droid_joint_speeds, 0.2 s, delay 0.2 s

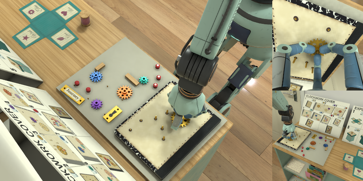R joints -21 33 102 -5 37 -60, 449 182 832, 0 0 -100, 8 100 0, 13, tips 0 -15 132, 12 6 132, -13 7 132. Torso joints 240. Camera 839 442 1713, -33 -39 -86, -80 60 3

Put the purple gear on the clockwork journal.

[0.22, 0.01, -0.24, 0.02, 0.24, -0.33, 0.87, 0.000, -0.007, 0.000, 0.000, 0.000, 0.000, 0.000, 0.000, 0.000, 0.000]
